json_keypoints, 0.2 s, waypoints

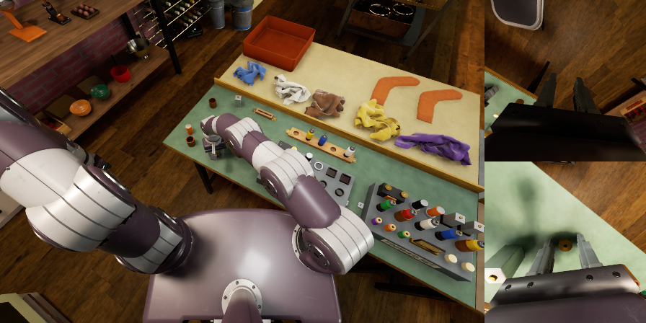R 493 124 18, 1 1 -100, -26 96 1, 44. L 265 453 227, 0 0 -100, 0 100 0, 34. Base. Head 0 62. Camera 7 3 863, 47 0 -88, 0 -100 0
{"right": {"points": [491.3, 122.9, 138.1, 501.1, 93.4, 17.9, 484.3, 155.0, 18.4]}, "left": {"points": [264.9, 452.9, 347.1, 265.0, 479.8, 227.1, 265.2, 426.0, 227.1]}, "base": [0.0, 0.0, 0.000], "head": [0.000, 1.084]}

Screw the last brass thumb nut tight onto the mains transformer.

{"right": {"points": [491.0, 122.6, 138.0, 501.0, 93.2, 17.7, 484.1, 154.8, 18.2]}, "left": {"points": [264.8, 453.0, 346.9, 264.9, 479.8, 226.9, 265.1, 426.1, 227.0]}, "base": [0.1, -0.1, 0.000], "head": [-0.002, 1.084]}
